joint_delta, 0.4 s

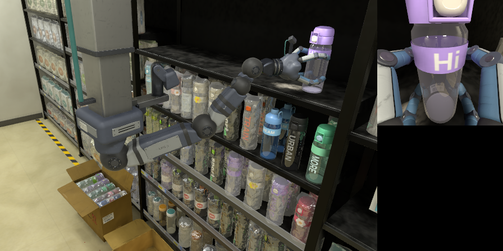R joints 33 100 50 -1 -60 136, 622 -400 1527, 84 -54 1, -37 -59 -71, 93, tips 0 -56 147, 53 2 147, 2 53 147, -53 -1 147. Torso joints 287. Base. Camera -455 -832 1768, 64 64 -42, 72 -70 2

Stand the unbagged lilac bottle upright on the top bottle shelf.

R501475526499501501485t501510499i484495498m494484498r516505498 B500500500
